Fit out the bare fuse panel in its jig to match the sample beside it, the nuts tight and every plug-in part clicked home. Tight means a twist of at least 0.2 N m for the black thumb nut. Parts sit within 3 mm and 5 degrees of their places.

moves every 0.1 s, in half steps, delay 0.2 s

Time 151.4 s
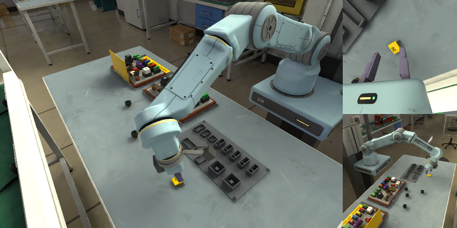C541 R495626333525597501509499400044e540546382

R499498509490560461500
R487498499486558462500
R476496495480560463500
R471500493475560467500
R472500495474558470500
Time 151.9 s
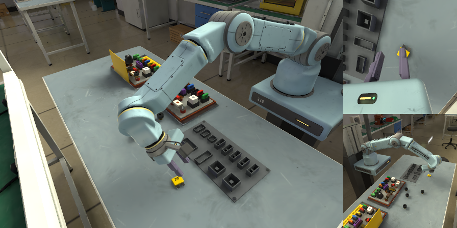C541 R496625335552581473454500411036e531552393

R477500497472554475500
R481504501474548480500
R488510503482534488500
R494516500491518493500
R498512501497508497500
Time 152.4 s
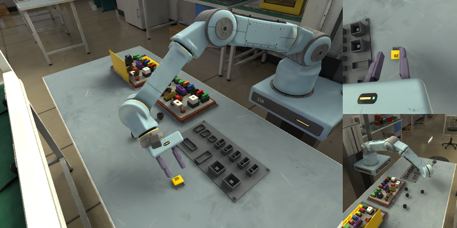C541 R489625334545556430416500446036e524553407

hold
R500500500
hold
hold
hold
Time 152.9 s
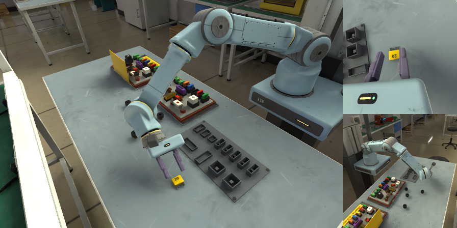C541 R488627334540551424411501454036e523554410

R501514502498500501500
R504528505
R503534503
R503526501501500502464
R503514501
R503504503500500500500
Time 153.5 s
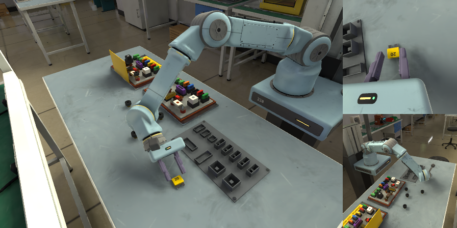C541 R489632335540551424411500454036e522557411

hold
hold
R500502500
hold
hold
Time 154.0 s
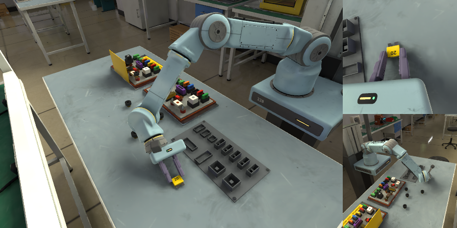C541 R489633335540551424411500454028e522557411

hold
R500484500
R500466500
R502448504501498502500
R504446509503492503500
R512454534511472506500
R519466561519450514500
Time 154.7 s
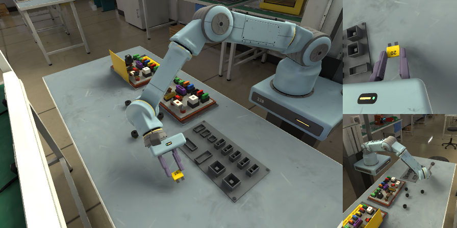C541 R489625336540552424412499453028e523552411

R522482578522438521500
R524490583523432525500
R522494584522430526500
R520494585517430530500
R518494584513430531500
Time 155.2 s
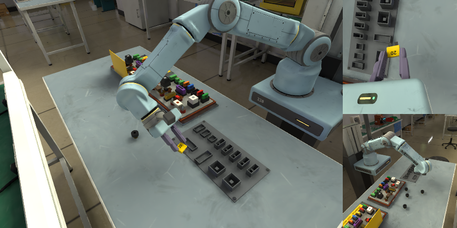C541 R495619354559571461447498416028e527544410

R518494584509430533500
R515494583503430533500
R515492583499430535500
R514490581495428535500e544426538
R513490577492430532500
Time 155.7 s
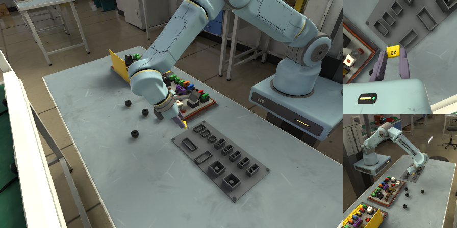C541 R500617377544590502509498400028e534530412

R512492575487432531500
R513490573484432529500
R515488572479432526500
R516490569476432521500
R516490563477438516500
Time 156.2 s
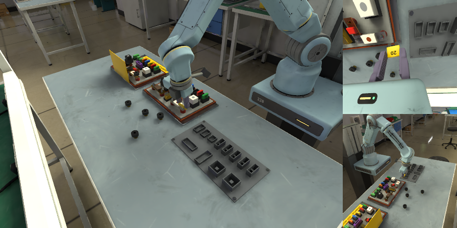C541 R503614398511599509569499428028e547511425

R514492555475444513500
R516492554476446510500
R515490552477450507500e518502605
R514492548476452504500e514514611
R515494552474450500500e513524614
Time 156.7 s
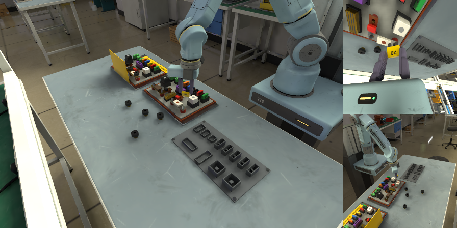C541 R508612414497599487597500477028e557503448

R519492551475450497500e511536615
R520492552474446496500
R521492561473442492500
R522498562474440489500
R521518554477448488500
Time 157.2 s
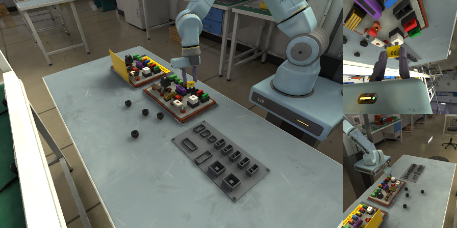C541 R513609428509593465596500527028e560510479

R514538539485462489500
R509540520491480495500
R503532507497494499500
R500518500
R499506498
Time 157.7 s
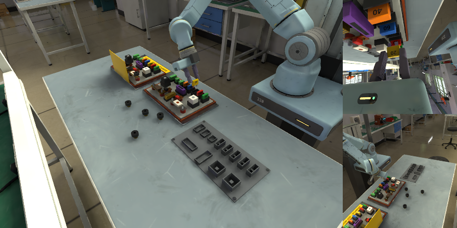C541 R517616439530586457581501558028e558526498

hold
hold
R500504500500502496500
R500510500501502493500
R500516500
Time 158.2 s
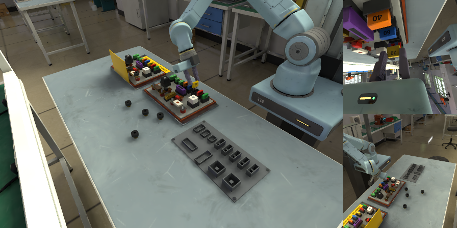C541 R517617439530586458581500558028e557527498

R500520500
R501522502
R500522500
R500522500
R500524500
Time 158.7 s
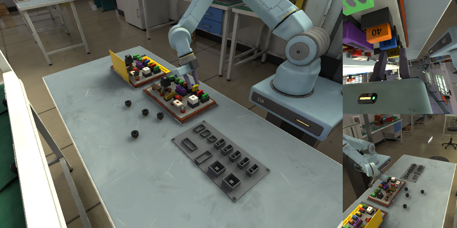C541 R517622439532585458582498558028e554530498

R500520500
hold
R500504500
R501498502
hold
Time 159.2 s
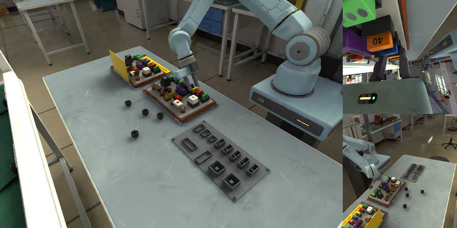C541 R517625439532585457581499558028e553532499

hold
R503498501502500499512
R503500501
R505500502
R506498504
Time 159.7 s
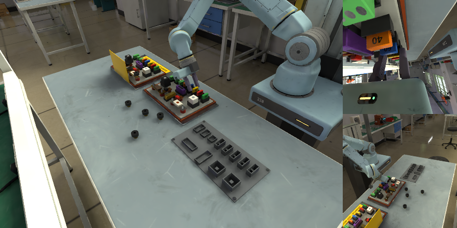C541 R517624439532585458581498558032e553532498

R503484503
R496470495501500502500
R476466480508494508500
R456470462515488511500
R438484446520484516500
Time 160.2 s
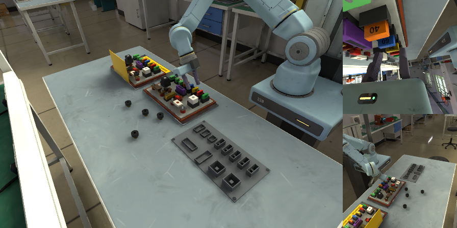C541 R517620439531586460581498558040e555529498

R429496439522482521500
R423502437523480523500
R423502435523478525493e452502412
R423502435522478526500
R423504437520480526500
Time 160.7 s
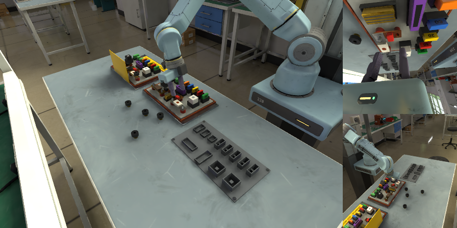C541 R498617424520596482571499571040e544524477

R433516444516482523500
R446530455512486519500
R468536476507492512500
R491532493
R499518503
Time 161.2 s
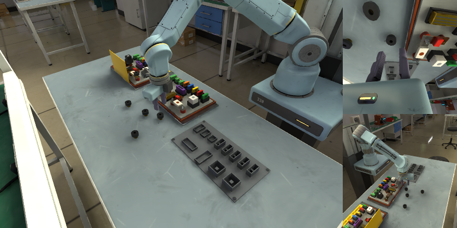C541 R481622409502600499558500581033e534528455

hold
hold
hold
R501518502
R501534502
R500536500
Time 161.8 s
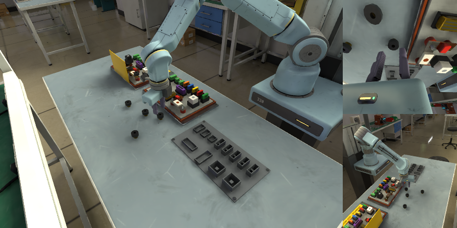C541 R481625409501600500558500581033e532530454

R499528498500500500467
R499516498
R497504497
hold
hold
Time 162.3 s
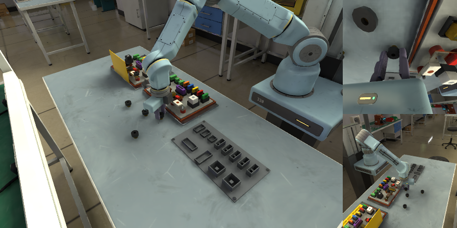C541 R481633409501600500558500581026e529534453

hold
R500484500
R500464500
R503448501e517472510
R508444508500494500500e522468517
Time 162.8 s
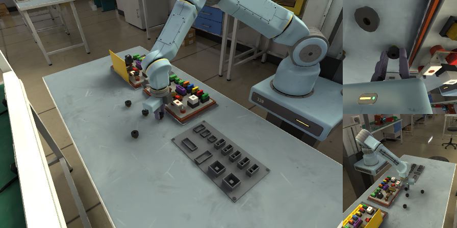C541 R480632408501600500558500581025e529534453

R522450532500472500500e533464532
R536462554500452500500e541464552
R542476565500446500500
R540490559500450500500
R530504541500464500500
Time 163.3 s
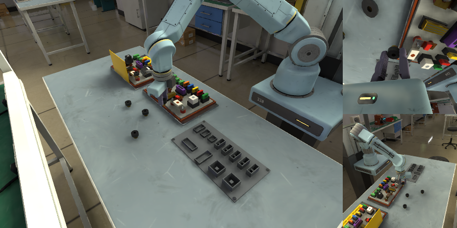C541 R485618415500600499541500591025e537524460

R516510523500480500500
R506510508
R502504504
hold
R500500500
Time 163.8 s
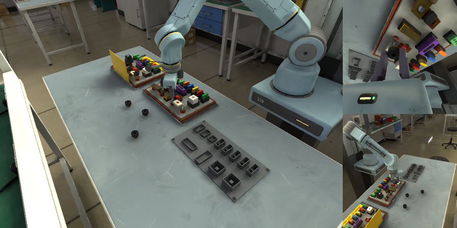C541 R492618424500600499513501599025e542521469

hold
R500502500
R498506501502498499500
R498510501
R499512498500500500500
R500512500
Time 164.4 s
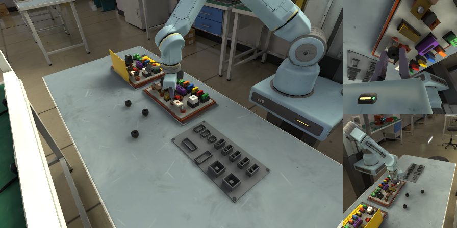C541 R491619425500600500513500599025e542522469

R500512500
R500508500
hold
hold
R504504498500532500500
R507504497500566500500
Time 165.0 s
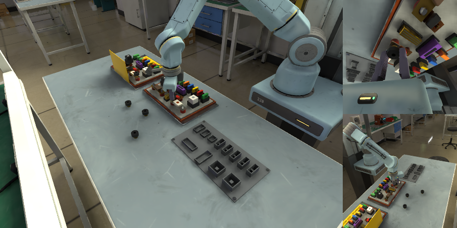C541 R491622425500600500513500599025e541523468

R509502496500586500500e507476465
R508502494500596500500e508474458
R508502492500602500500
R505502491500600500500
R504502490500604500500
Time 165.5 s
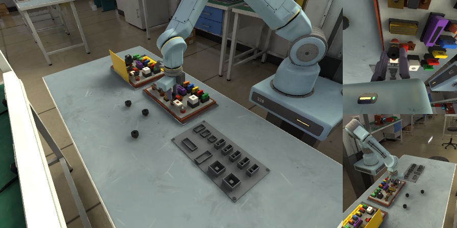C541 R493622424500600500568500574025e542518462

R502502488500606500500
R500502489500606500500
R498502490500606500500
R494502492500608500500
R492502492500606500500
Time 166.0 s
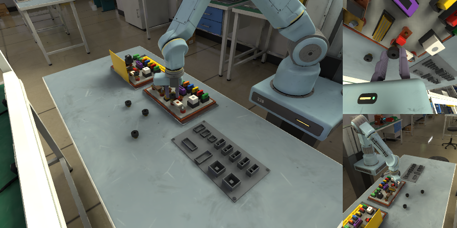C541 R494622421500600500599500484025e544514451

R491502493500606500500e499498466
R490502496500608500500
R488502498500606500500
R489502500500606500500
R488502503500606500500
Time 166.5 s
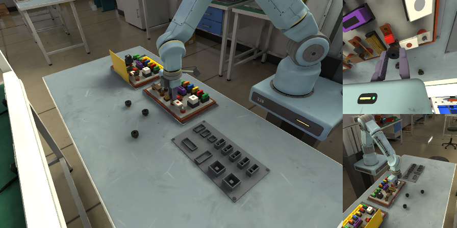C541 R492622418500600500537500407025e545512440

R489500505500606500500
R490500508500608500500
R491500510500608500500
R494500511499608498500e499504472
R497500512499606498500e500504474
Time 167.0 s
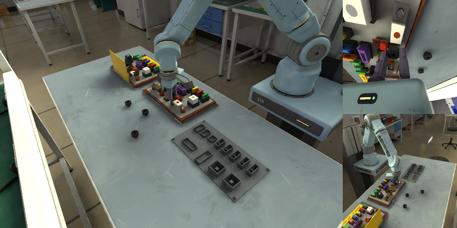C541 R489622419500600500441500419025e545512430

R499500513500606500500e503504471
R501500513502606499500e504504468
R504500514502606499500
R505500513502606499500
R506500510500596500500
